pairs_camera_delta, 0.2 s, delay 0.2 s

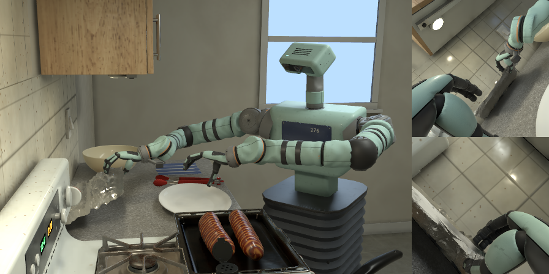R -323 127 1573, -60 80 -6, -72 -57 -40, 24, tips 13 21 104, 18 57 105, 4 59 105. L -23 117 1412, -55 78 30, 80 59 -8, 75, tips 13 4 105, 18 -83 105, 3 -83 105. Camera 562, 1 -98 -20

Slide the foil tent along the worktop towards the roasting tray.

R: position x=+19 y=+0 z=+3 rotation rx=+0.1 ry=+0.1 rz=-0.3 grip=-15 thumb thumb_x=+0 thumb_y=+2 thumb_z=+0 index index_x=+0 index_y=-3 index_z=-1 middle middle_x=+0 middle_y=-3 middle_z=+0 | L: position x=+0 y=+0 z=+0 grip=-1 thumb thumb_x=+0 thumb_y=+0 thumb_z=+0 index index_x=+0 index_y=+0 index_z=+1 middle middle_x=+0 middle_y=+0 middle_z=+0
